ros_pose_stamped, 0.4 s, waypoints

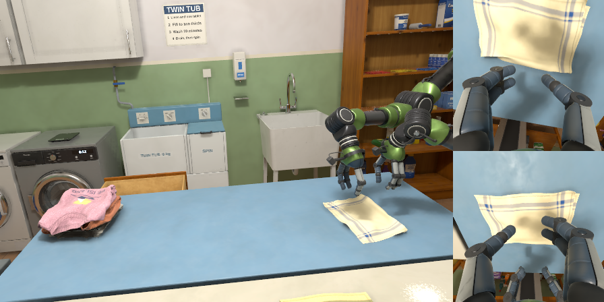R 691 33 973, -6 -1 -100, 14 -99 0, 42, tips 0 -30 146, 12 29 147, -12 29 147. L 559 14 974, 16 2 -99, 14 -99 0, 42, tips 0 30 146, 12 -29 146, -12 -29 146. Base. Camera 1191 999 1458, -8 -95 -31, -99 10 -6
right_pose: {position: {x: 0.6907, y: 0.0328, z: 0.9729}, orientation: {x: 0.997, y: 0.072, z: -0.029, w: 0.003}}
right_gripper: {position: 0.0418}
right_thumb: {thumb_x: 0.0000, thumb_y: -0.0300, thumb_z: 0.1456}
right_index: {index_x: 0.0115, index_y: 0.0291, index_z: 0.1469}
right_middle: {middle_x: -0.0115, middle_y: 0.0287, middle_z: 0.1467}
left_pose: {position: {x: 0.5589, y: 0.0135, z: 0.9739}, orientation: {x: -0.994, y: -0.072, z: -0.079, w: 0.005}}
left_gripper: {position: 0.0419}
left_thumb: {thumb_x: 0.0000, thumb_y: 0.0301, thumb_z: 0.1457}
left_index: {index_x: 0.0115, index_y: -0.0290, index_z: 0.1464}
left_middle: {middle_x: -0.0115, middle_y: -0.0290, middle_z: 0.1464}
base: {forward: 0.0000, left: 0.0000, turn_left: 0.000}

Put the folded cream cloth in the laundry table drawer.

right_pose: {position: {x: 0.7010, y: 0.0380, z: 0.9020}, orientation: {x: 0.996, y: 0.081, z: -0.024, w: 0.000}}
right_gripper: {position: 0.0423}
right_thumb: {thumb_x: 0.0000, thumb_y: -0.0297, thumb_z: 0.1458}
right_index: {index_x: 0.0115, index_y: 0.0294, index_z: 0.1470}
right_middle: {middle_x: -0.0115, middle_y: 0.0290, middle_z: 0.1468}
left_pose: {position: {x: 0.5701, y: 0.0161, z: 0.9014}, orientation: {x: -0.994, y: -0.081, z: -0.079, w: 0.005}}
left_gripper: {position: 0.0425}
left_thumb: {thumb_x: 0.0000, thumb_y: 0.0303, thumb_z: 0.1448}
left_index: {index_x: 0.0115, index_y: -0.0295, index_z: 0.1463}
left_middle: {middle_x: -0.0115, middle_y: -0.0294, middle_z: 0.1463}
base: {forward: -0.0001, left: 0.0000, turn_left: 0.000}
